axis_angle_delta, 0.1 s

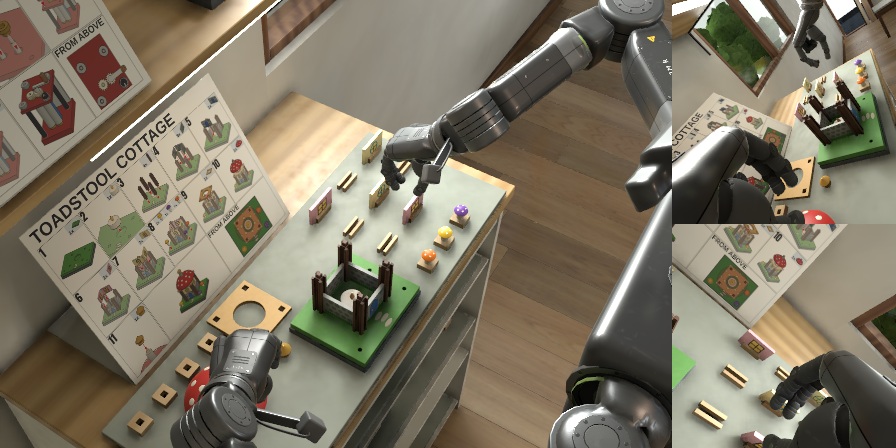R 455 -181 1004, -1 -10 -100, 100 -1 0, 21, tips 15 28 125, 24 65 126, 6 65 126, -10 40 66, -21 39 60. L 430 255 1043, 13 -28 -95, -40 86 -31, 21, tips 15 -29 125, 24 -65 126, 7 -65 125, -10 -40 66, -22 -39 60. Base. Camera 41 686 2014, 35 -55 -76, -84 -54 0

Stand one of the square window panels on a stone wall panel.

right position: 0.9 -4.4 -1.6; rotation: 1.00 -0.03 0.06 4.8; gripper: 2.2; thumb: 0.0 0.0 0.0; index: 0.0 0.0 0.0; middle: 0.0 0.1 0.0; ring: 0.0 0.0 0.0; little: 0.0 0.1 -0.1
left position: 0.0 -0.1 0.0; rotation: 0.45 0.89 -0.06 0.1; gripper: 2.1; thumb: 0.0 0.0 0.0; index: 0.0 0.1 0.0; ring: 0.0 -0.1 -0.1; little: 0.1 0.0 0.0
base: 0.0 0.0 0.0
